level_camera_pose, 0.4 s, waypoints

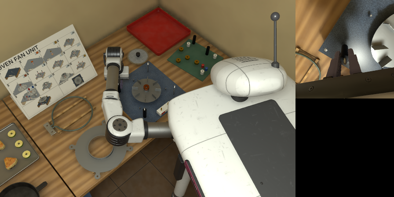R -139 1198 891, 0 100 0, 100 0 3, 17. Base. Camera 1311, 0 83 56, 100 0 0
R465800473500600500600500503017 B500500500

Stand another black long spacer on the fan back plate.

R465800473500600500600500503027
